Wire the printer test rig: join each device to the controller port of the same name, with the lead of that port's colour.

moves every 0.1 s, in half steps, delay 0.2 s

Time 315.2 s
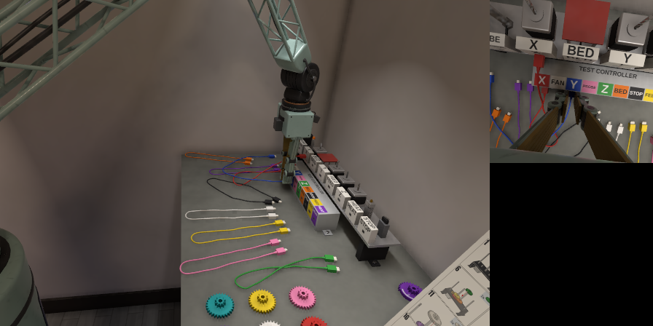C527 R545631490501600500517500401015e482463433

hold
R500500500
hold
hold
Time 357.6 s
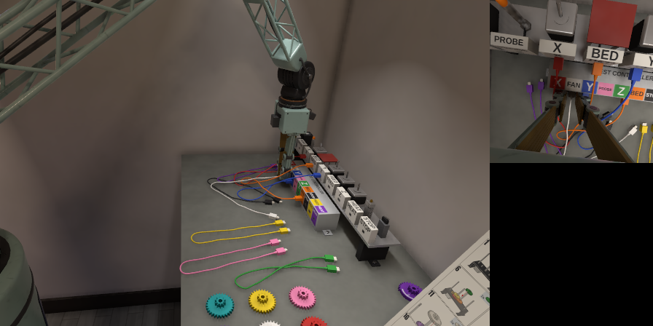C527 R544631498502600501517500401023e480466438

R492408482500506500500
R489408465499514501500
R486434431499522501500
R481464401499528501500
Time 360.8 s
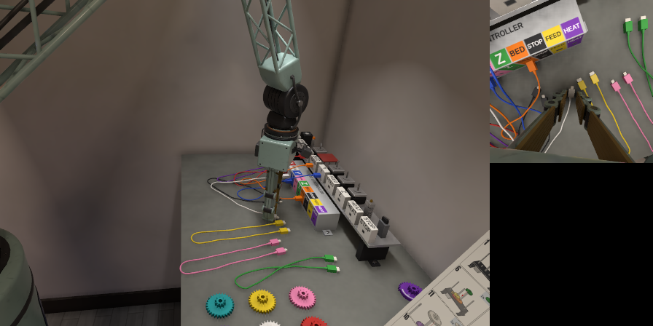C527 R529637446500600500466500406026e482449413

hold
hold
hold
hold
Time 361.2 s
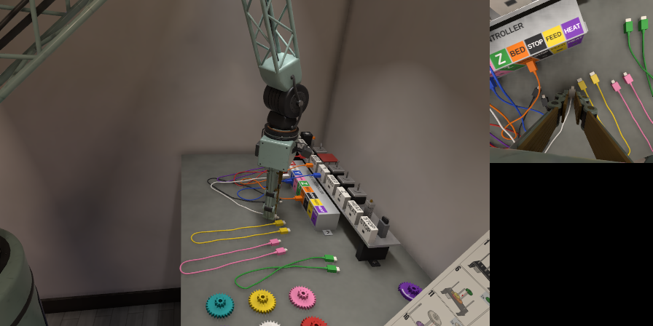C527 R529637447500600500466500406015e482449414

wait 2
R500472500
R500444500
R500412503500496500500
R502406513500492500500
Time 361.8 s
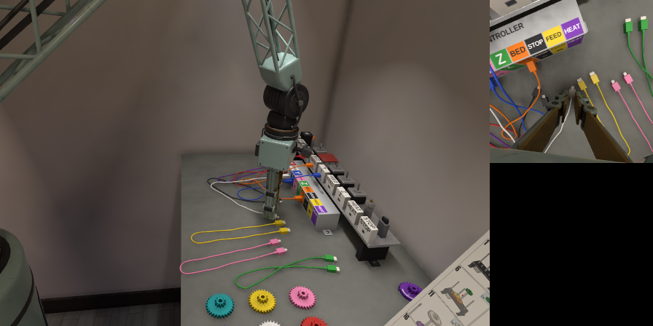C527 R529633447500600500466500406015e479445412

R505408538499488501500
R513424568499484501500
R519458593499482501500
R521486608499480501500
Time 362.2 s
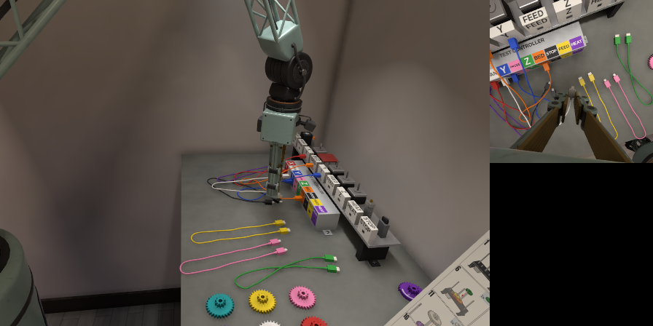C527 R529615451501600500472501404015e470437409

R523502615501480499500
R523504615501478499500
R523502615506478497500
R523504615504478498500
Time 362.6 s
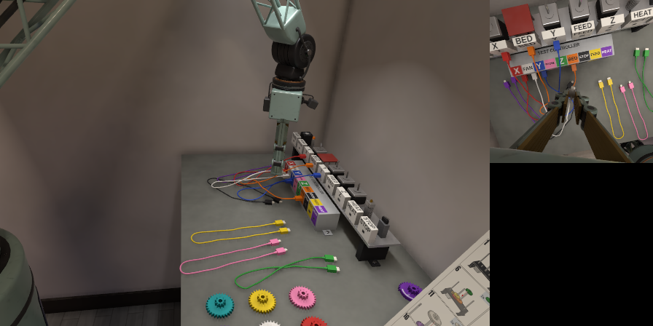C527 R534611473500600498485498401015e471445421

R521502614504478498500
R523502615503478497500
R523504615504480496500
R523504615506482497500
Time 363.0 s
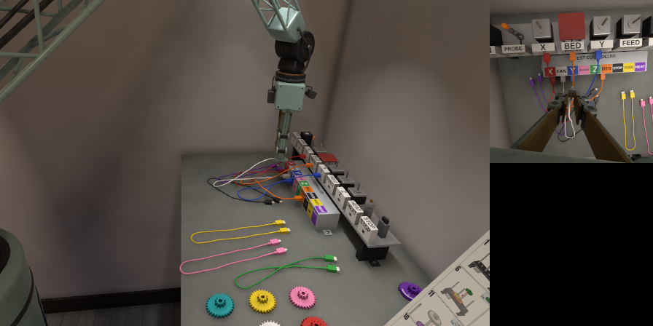C527 R538611497500600498501498400015e472455434

R520508616504484498500
R520512616504486498500
R518520611
R518524603504496496500
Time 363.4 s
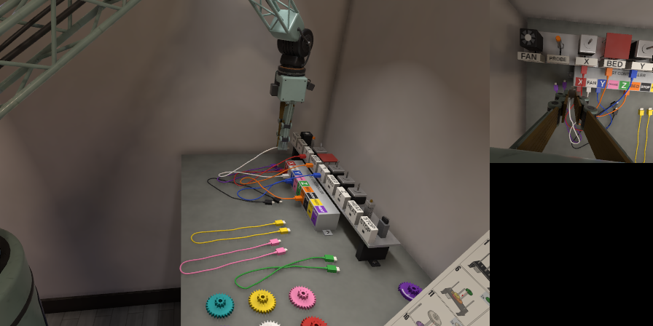C527 R542611520500600498513498401015e474470447

R519524587
R520520569
R524512539
R523506516
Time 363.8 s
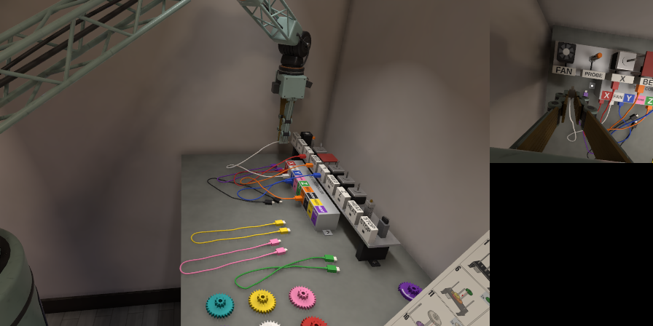C527 R546615540501600498516498401015e476487458

R516502504
R507502501503500500500
hold
hold
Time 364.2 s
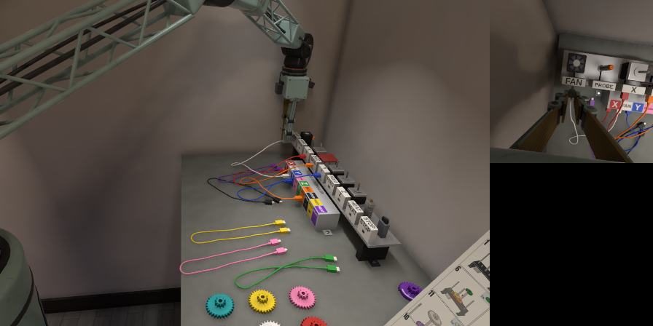C527 R550616543502600500516500401015e478490458

R503500500
R506500500
R508500500
R510500501
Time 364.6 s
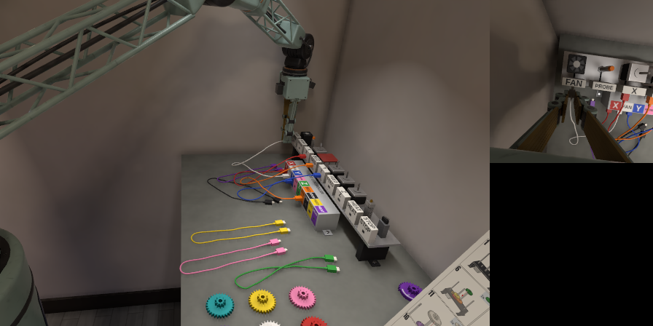C527 R550616543502600500516500401015e478490458

R513500504
R516500504
R518502504
R521502504
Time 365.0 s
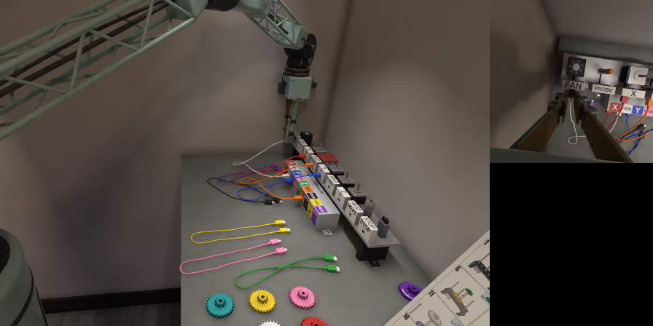C527 R552616544501600500516499401015e480493458

hold
hold
hold
R504502501
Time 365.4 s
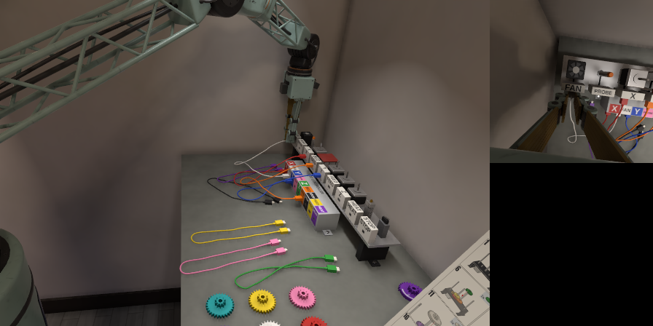C527 R553616544500600500517500401015e481495459

R497502500
R496502499
hold
hold
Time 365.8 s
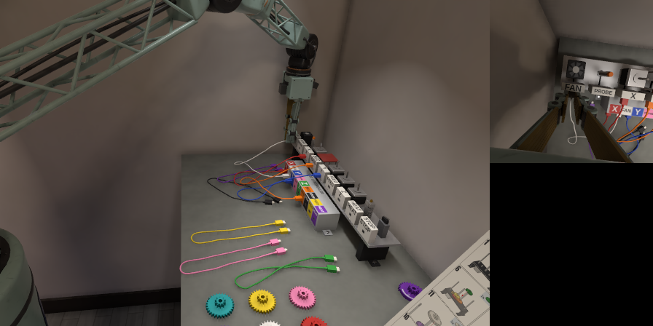C527 R553616544502600501516501401015e479492458

R500502497499500501510
R501502499499500501508
hold
hold
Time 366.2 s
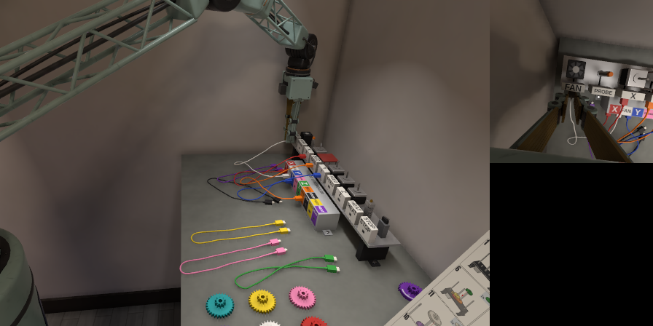C527 R553616544501600500517500401023e480492458

hold
hold
hold
hold
R495480487
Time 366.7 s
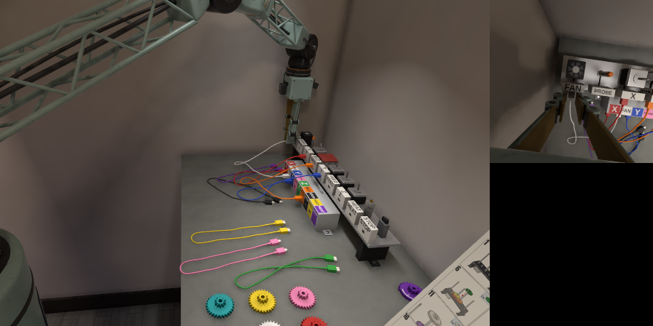C527 R553616544501600500517500401023e480493458

R489464471500500500503
R486464437
R486482407
R485496391
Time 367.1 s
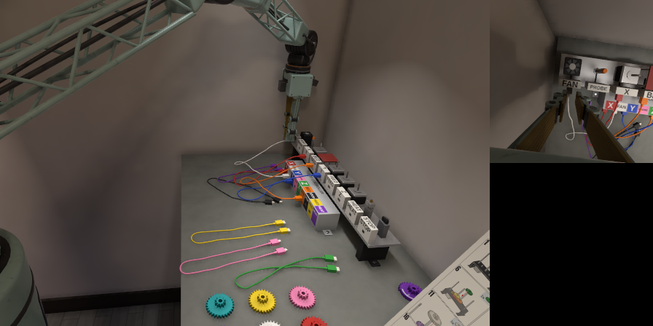C527 R551611538502600500517500401026e478484454

R483496390499498501500
R483498390
R485498391497496503500
R486500390497496503500
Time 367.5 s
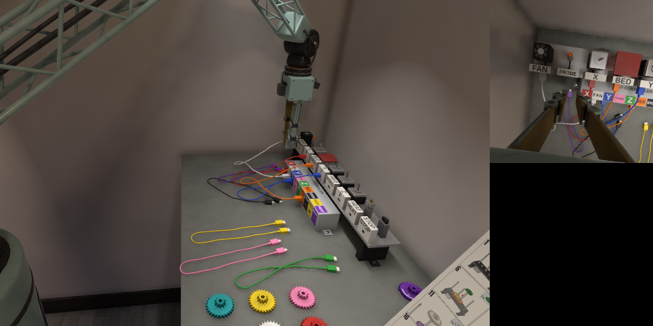C527 R548611515502600502518501402026e476465441

R486500390497496503500
R485500391494496503500
R485498391494494503500
R485500391
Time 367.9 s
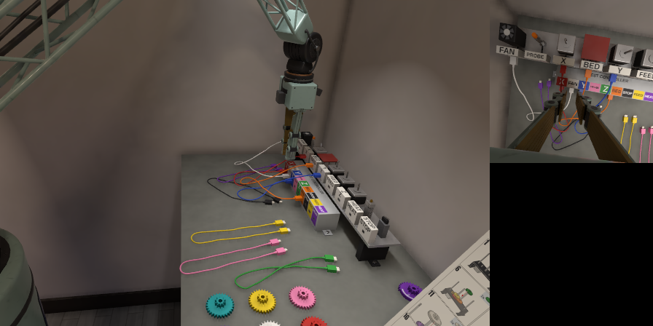C527 R545611493502600502521501402026e475453428

R486500390497496503500
R486500390497496503500
R486500390496496504500
R485500391494496503500
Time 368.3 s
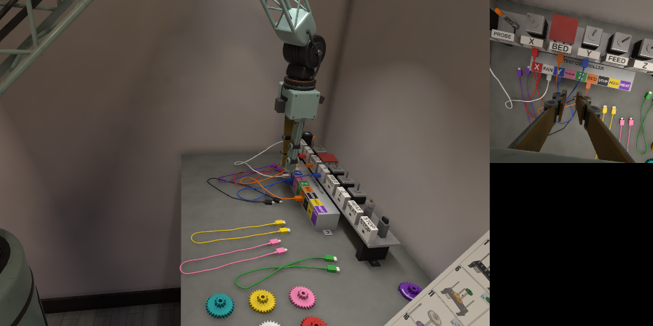C527 R542611470501600502524502403026e474444416

R486504393496496502500
R486504401
R488504414496498502500
R491504439
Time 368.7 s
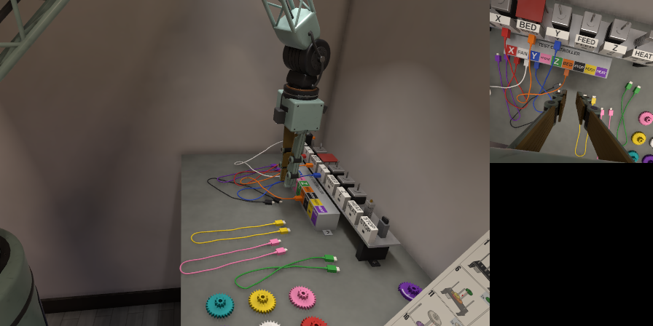C527 R538612448501600502527501404026e474437404

R495502462
R500502480
R500502492
hold
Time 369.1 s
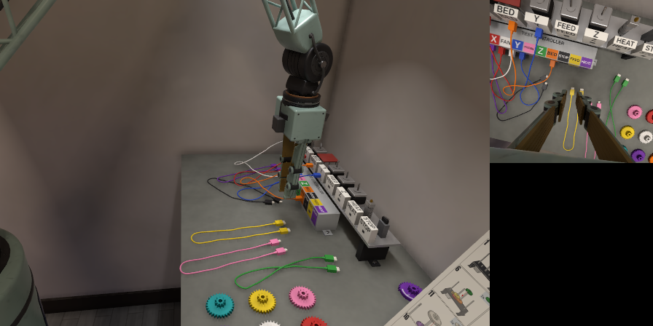C527 R537612439500600501527501404026e474435400

hold
hold
hold
R490520499500500500497
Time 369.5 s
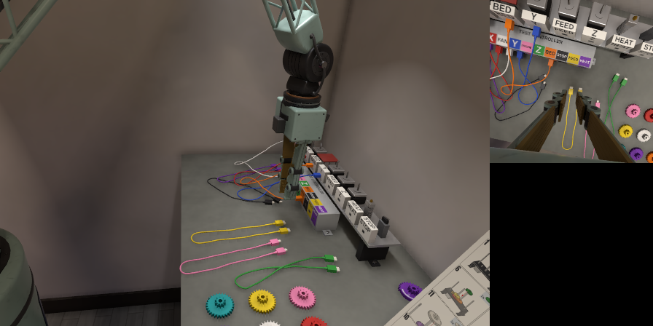C527 R537612438500600500527500404026e474436400

R482544496500500500497
R477570495
R479580496500502500500
R486578498
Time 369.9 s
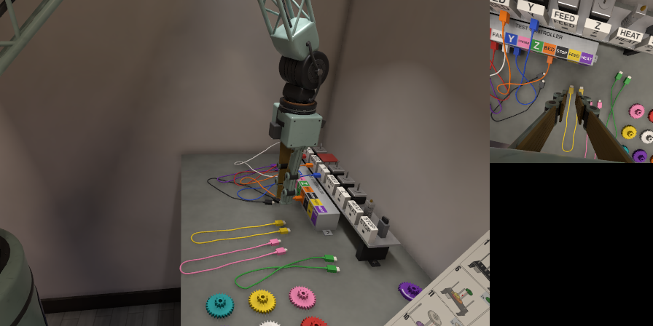C527 R534620438500600500527500404023e477439402

R496568499
R499548499
R499530499
R499514499
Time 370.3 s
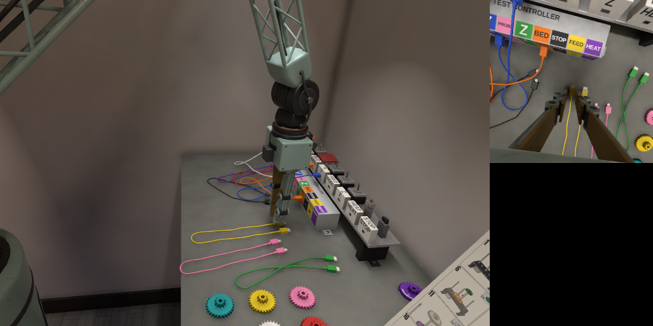C527 R533634438500600499526499403023e484447407

hold
hold
R500498500500500500477
hold
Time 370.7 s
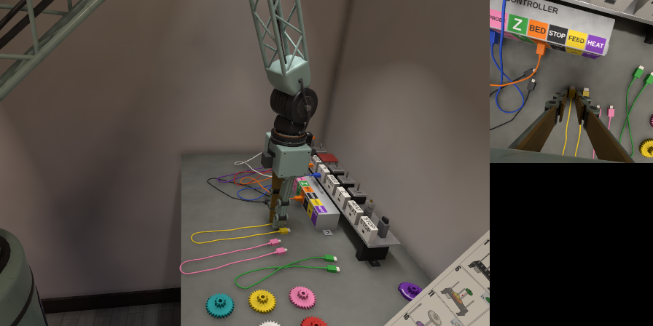C527 R532636437500600500526500403023e485448408

hold
hold
hold
hold
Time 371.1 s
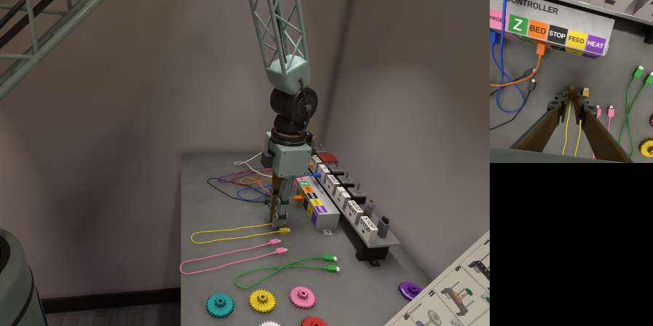C527 R532636437500600500526500403015e485448408

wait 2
R500476500
R501448501
R501420501500504500500
R506412503500506500500
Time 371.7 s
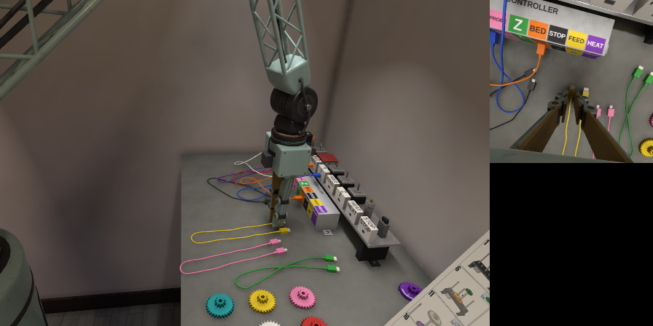C527 R532633438500600500526500403015e482445406

R521412509500508500500
R542422520500508500500
R566462532500508500500
R574508538500508500500
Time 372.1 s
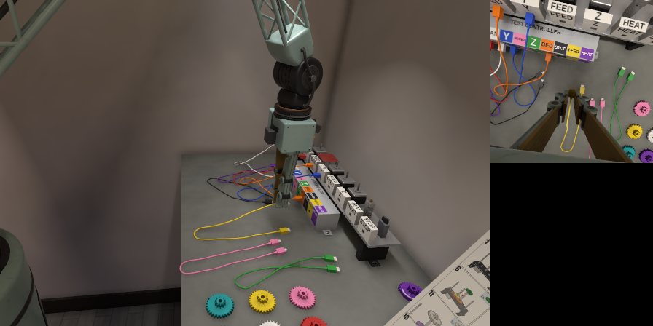C527 R535615439502600500522500402015e474436401

R559556528
R529578513500504497500
R507578504503502494500
R503566503
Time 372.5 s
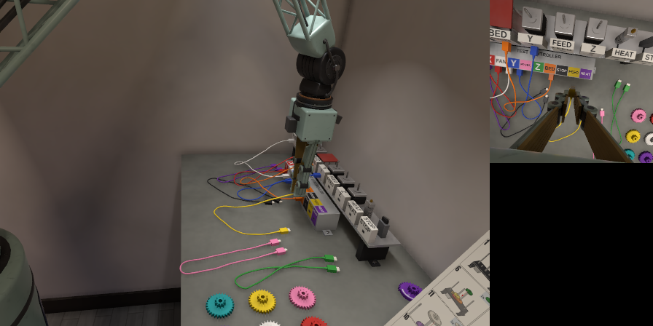C527 R548621445499600499517499401015e483446406

R507544501
R511524503
R507508501
hold
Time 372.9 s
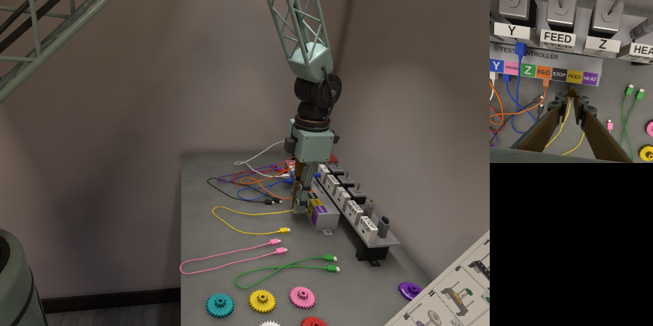C527 R549630445501600500517500401015e488451408

hold
hold
R503500500
R506500500
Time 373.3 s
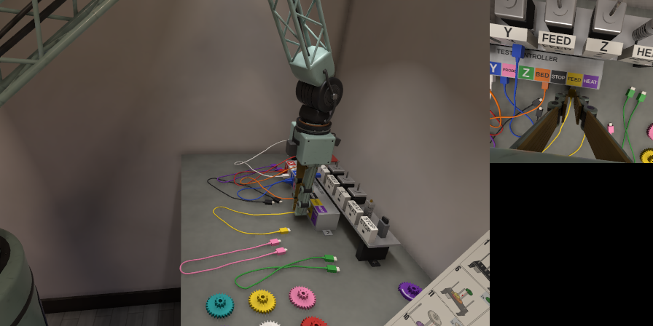C527 R550631445502600500517500401015e488451408

R510500501
R511500503
R514500502
R514500502
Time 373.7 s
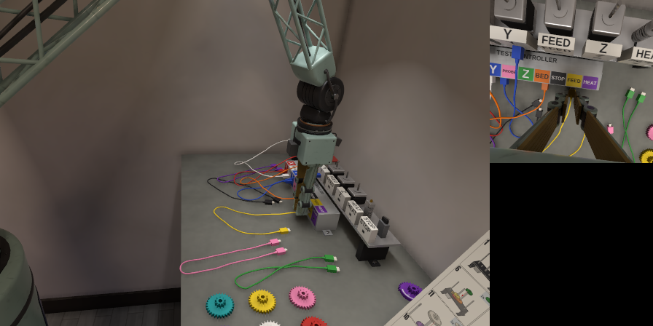C527 R551631446501600500517500401015e489452408

hold
hold
hold
R511500503
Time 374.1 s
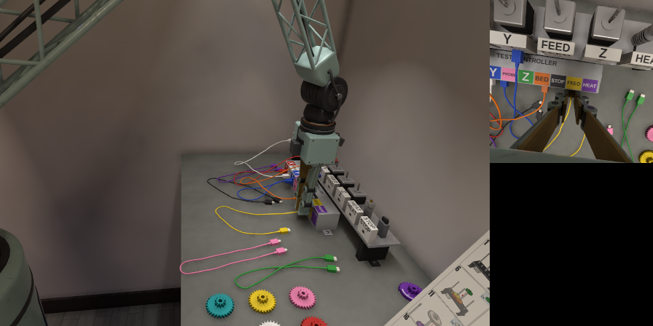C527 R552631446500600500517500401015e490453408

R514500502
R514500502
R514500502
hold
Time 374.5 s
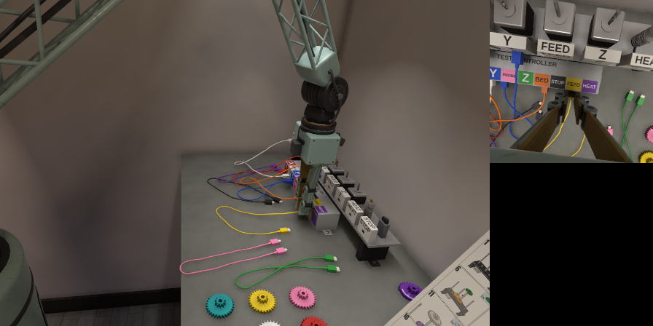C527 R553631446500600500517500401015e490453408

hold
R504502501
R497502500
hold
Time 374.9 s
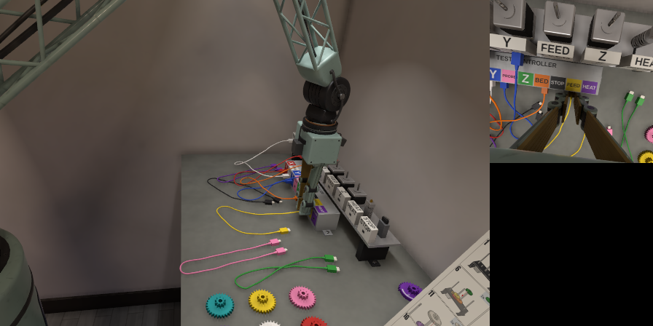C527 R553631446500600500517500401015e490453408

R497500500
R499500499
hold
R499500499500500500510
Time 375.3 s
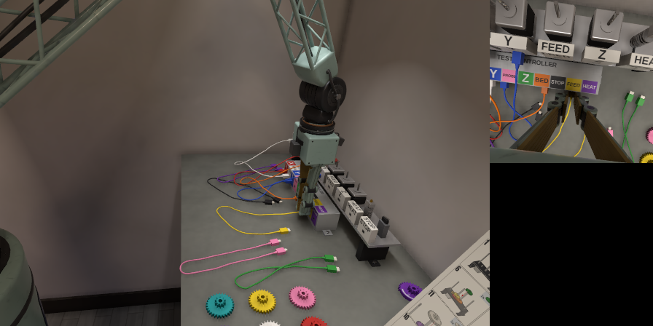C527 R553631446501600500517500401015e489453408

R499500499500500500508
R500500500
hold
hold
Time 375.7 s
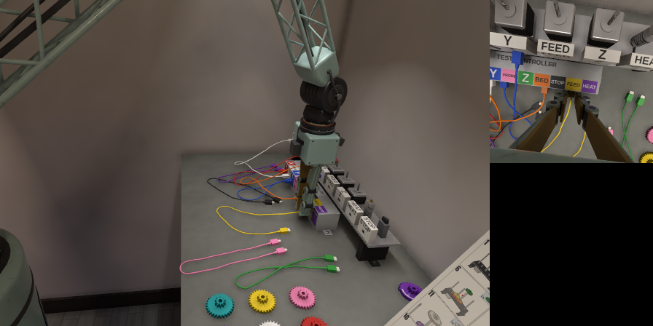C527 R552631446502600500517500401025e489452408

hold
hold
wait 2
R499468499500500500503
R496436496499498501500
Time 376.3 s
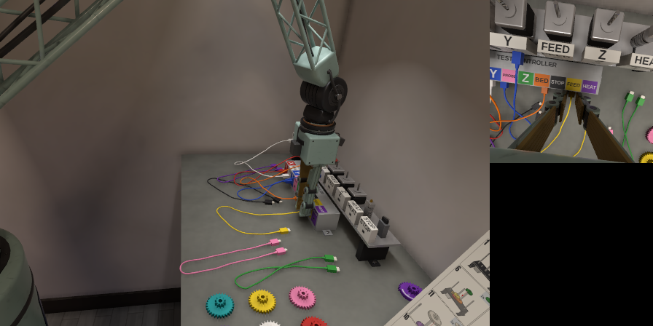C527 R553631446502600500517500401023e489453408

R484412482499490501500
R469422465500484503500
R455456443500484503500
R450490433499486504500
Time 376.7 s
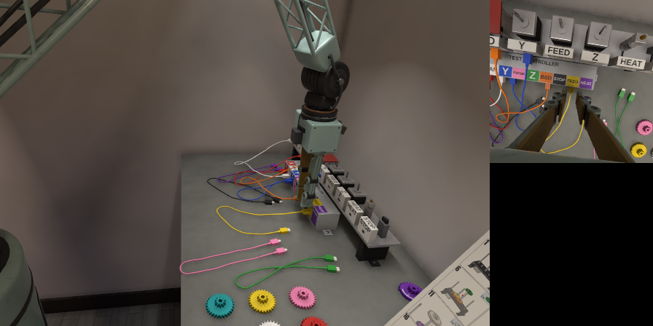C527 R549616442501600500523500403026e481442402

R462514444497490503500
R474512464
R485504481
R494504492497500503500
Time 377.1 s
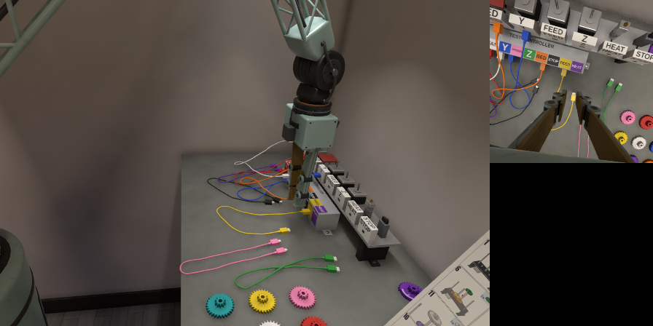C527 R541615431501600501530500405026e478437396

hold
R499502499
hold
hold
